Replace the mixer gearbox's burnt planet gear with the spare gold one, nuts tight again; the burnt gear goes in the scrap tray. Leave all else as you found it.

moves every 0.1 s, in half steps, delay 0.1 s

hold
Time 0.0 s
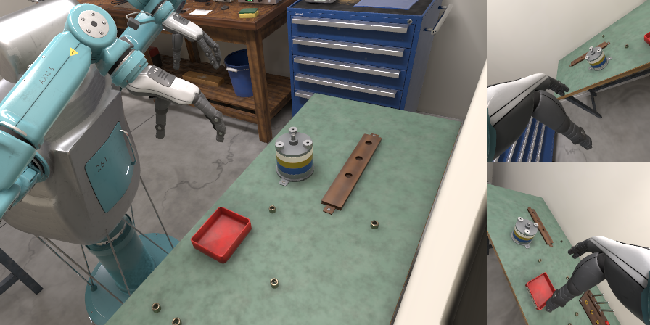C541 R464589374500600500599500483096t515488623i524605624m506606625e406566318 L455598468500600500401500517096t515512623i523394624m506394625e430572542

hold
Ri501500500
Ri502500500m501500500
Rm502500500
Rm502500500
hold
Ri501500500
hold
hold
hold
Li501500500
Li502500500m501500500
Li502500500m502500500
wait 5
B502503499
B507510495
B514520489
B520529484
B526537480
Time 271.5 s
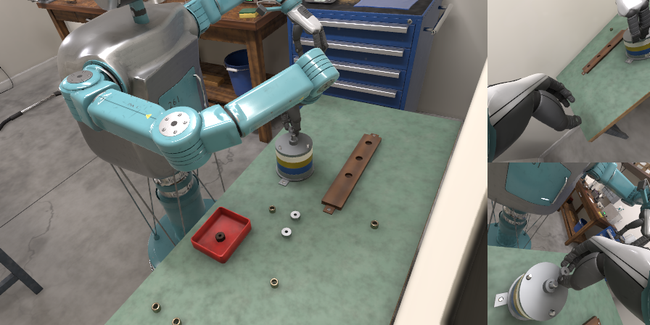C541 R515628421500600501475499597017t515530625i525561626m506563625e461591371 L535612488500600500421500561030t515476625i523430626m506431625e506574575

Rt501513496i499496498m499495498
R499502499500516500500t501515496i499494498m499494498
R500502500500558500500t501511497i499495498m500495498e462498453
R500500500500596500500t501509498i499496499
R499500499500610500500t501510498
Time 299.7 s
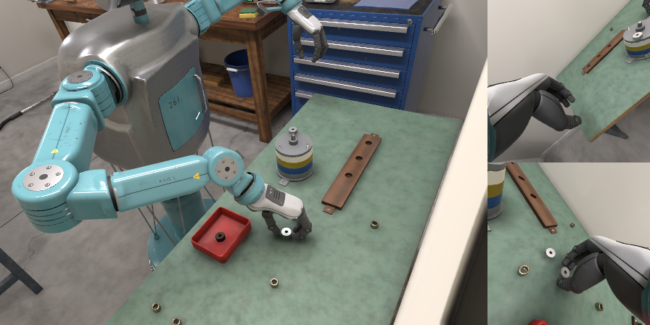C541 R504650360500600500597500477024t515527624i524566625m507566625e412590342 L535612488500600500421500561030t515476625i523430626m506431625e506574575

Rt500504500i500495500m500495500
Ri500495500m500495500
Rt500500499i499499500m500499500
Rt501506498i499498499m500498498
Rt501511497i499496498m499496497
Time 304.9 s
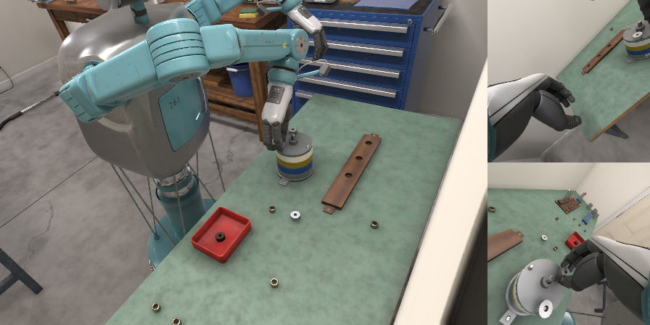C541 R506627408500600500446500416016t514531624i524561625m506562626e466558389 L535612488500600500421500561030t515476625i523430626m506431625e506574575

R499498501500408500500t500499500i500502500m500502500e472466475
R499498501501384499500t500498500i500502500m500503500
R497498500500382500500t500497500i500504500m500504500
R499500499500382500500i500503500
R500500500500382500500t501503500i499497500m500496499e438490426
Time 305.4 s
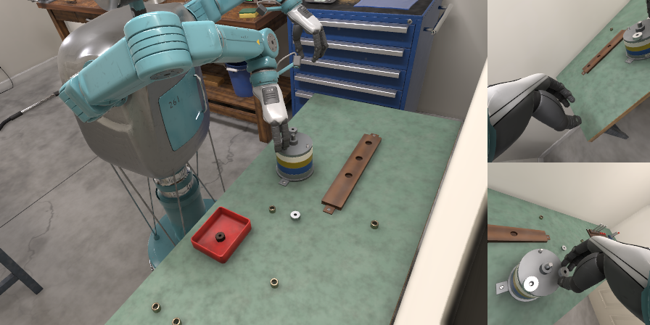C541 R506627408500600500518500402022t514528624i524564625m506566626e459552381 L535612488500600500421500561030t515476625i523430626m506431625e506574575

R499500501500382500500t501505500m500494499
R497502500500390500500t501505500i500495500e427510422
R499502499500430500500t501504500i500499500m500501500
Rt501502500i500498500m500499500
R501502501501496501500t500506498i499495498m500497499
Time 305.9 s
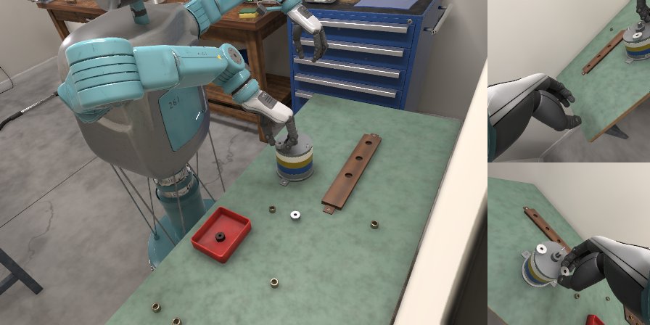C541 R505627408500600499590499457017t515531624i524563626m506563625e443552363 L535611487500600500421500561030t515476625i523430626m506431625e506574575

Rt500508497i499494498m500495498
hold
R500500500500526500500i499496499m500497499
R500502500500572500500
R501502501500606500500e571490577
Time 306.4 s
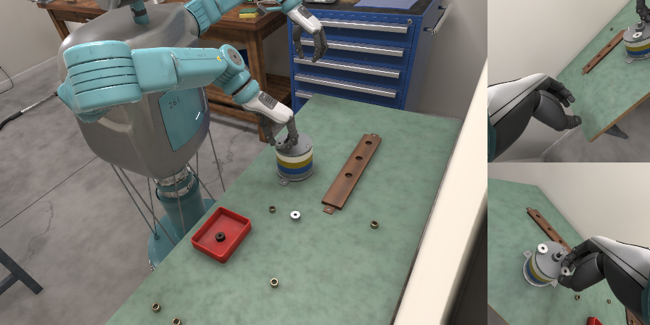C541 R506627408500600500588500453015t515532624i524562625m506562625e444552364 L535612487500600500421500561030t515476625i523430626m506431625e506574575

R501502501500618500500
R500500500499618501500t502509498i499496499m500496499e563506577
R500502500499618501500t502510497i499495498
R500502500499618501500t502511497i499494498m500495498
R500502500500618500500e541532547
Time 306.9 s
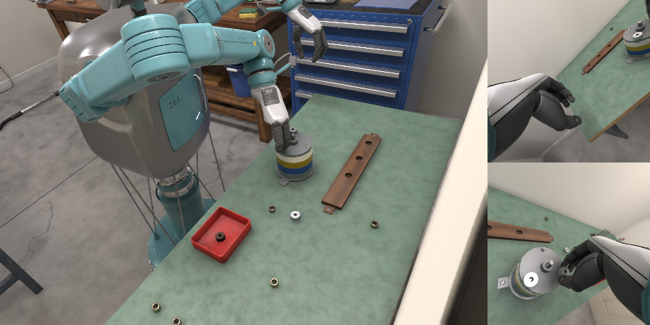C541 R506627408500600500505500400015t514532624i524561625m507562625e460553383 L535612488500600500420500561030t515476625i523430626m506431625e506574575

R500500500500592500500t501506499i499497499m500498499
R500498500499546499500t500499500i499500500m500500501
R500498500500488500500i500501500m500501500
R500498500500430500500t500498500i500502500m500502500
R500498500500394500500t500498500i500502500m500502500e468468466
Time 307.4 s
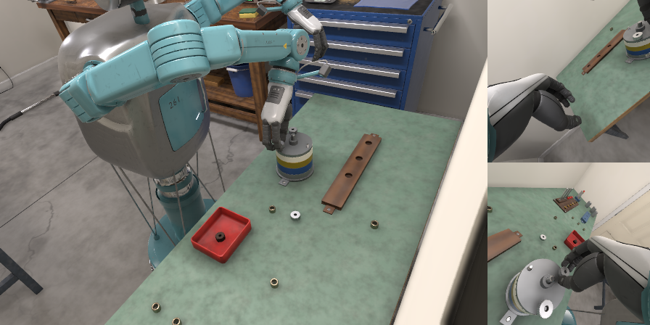C541 R506627408500600500450500413018t514530624i524563625m507563625e465557389 L535612487500600500421500561030t515476625i523430626m506431625e506574575

R499500501501382499500t500498500i500502500m500503500
R497500500501380499500i500502500
R499500499500382500500i500502500m500502500e441484428
R499500499500382500500t501504500i500496500m500495500
R500502500500382500500m500495500e424506417
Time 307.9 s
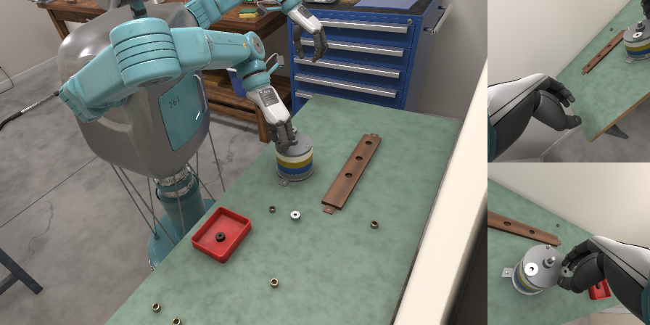C541 R506627408500600500548500412023t514528624i524566625m507566625e454551375 L535612488500600500421500561030t515476625i523430626m506431625e506574575

R499502499500408500500i500495500m500495500
R499500499500454500500t500499500i500499500m500499500
Rt500504499i499497499m500498499
Rt501509497i499495498m499496498
Rt501511497i499494498
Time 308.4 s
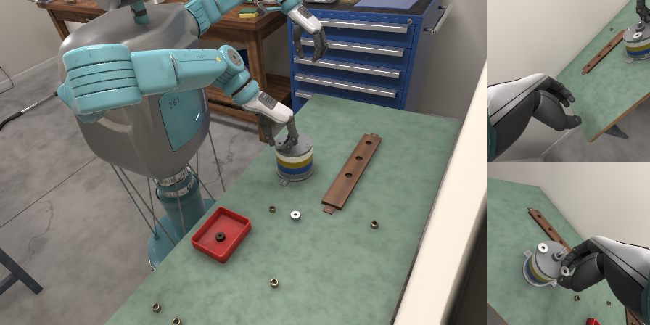C541 R506627408500600500591500459017t515530624i524563626m507562625e442553362 L535612487500600500421500561030t515476625i523430626m506431625e506574575

R500500500500508500500t501511497i499494498m500495498
R501500501500548500500
R501500501500592500500t500506499i499496499m500497499e563486567
R501500501500614500500
R501500501500620500500t502508498i499496499e567500581
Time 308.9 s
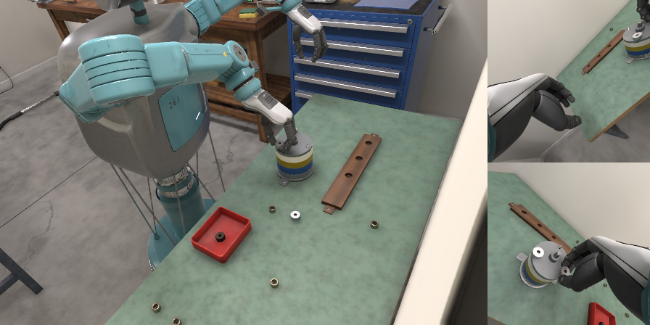C541 R506627408500600500573500431015t514532624i524562625m506562625e449552369 L535612487500600500421500561030t515476625i523430626m506431625e506574575

R500502500500620500500t503510497i499495498m500496498
R500502500499620501500t503511497m500495498
R500502500499620501500e544530553
R500500500499610501500t502508498i499496499m500497499e531518546
R500498500497570500500t500503500i500499500m500499500
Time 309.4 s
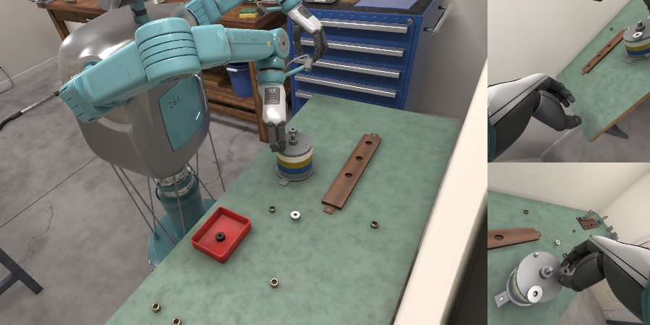C541 R506627408500600501473501404015t514532624i524562625m506562625e463556386 L535612488500600500420500561030t515476625i523430626m506431625e506574575

R500498500499518499500t500499500i500501500m500501500
R500498500500456500500t500499500i500501500m500501500
R500498500500408500500t500498500i500502500m500502500e473470473
R500498500500386500500t500498500i500502500m500503500
R499500499500382500500t500498500i500502500
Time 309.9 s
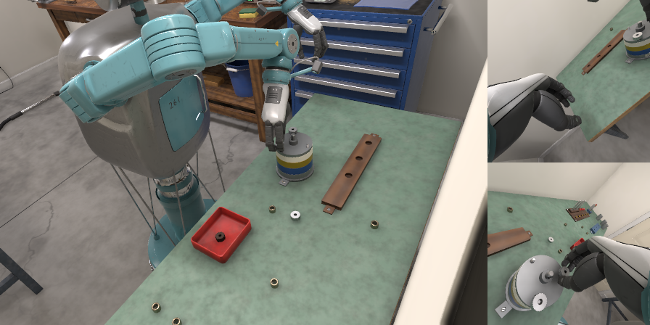C541 R506627408500600500475500403019t514530624i524564625m506564625e463554387 L535612488500600500421500561030t515476625i523430626m506431625e506574575

R499500499500382500500t500498500m500502500e445478435
R499500499500382500500t501503500i500498500m500497500
R497502500501382501500t501505500i500496500m500495500e429500418
R497502500501390501500t501505500i500496500m500495500
R500500500500430500500t501499500i500495500m500499500
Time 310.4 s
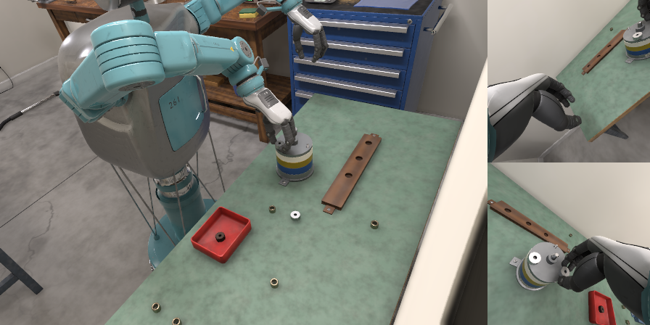C541 R506627408500600500574500432018t514530624i524564625m506563625e449550370 L535612488500600500421500561030t515476625i523430626m506431625e506574575

R500502500500472500500t500503499i499498499m500498499
R501502501500496500500t500509497i499496498m500496498
Rt501512497i499496498m500495498
Rt501512497i499495499
R501500501500526500500
